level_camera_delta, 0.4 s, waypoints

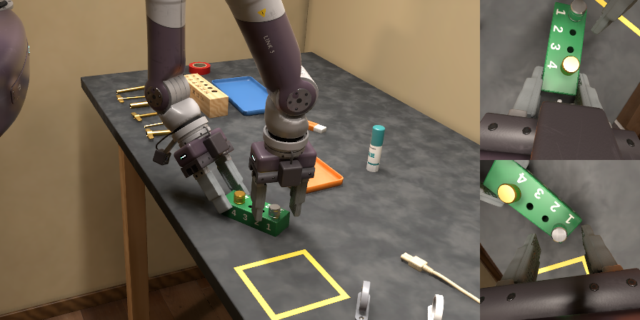R 82 532 858, -3 99 12, 96 -1 27, 56. L 8 558 927, 55 75 -38, -57 0 -82, 44. Camera 583, 2 46 89, 100 -4 0

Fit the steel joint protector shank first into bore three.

R501505500500500500500 L500500500500500500490
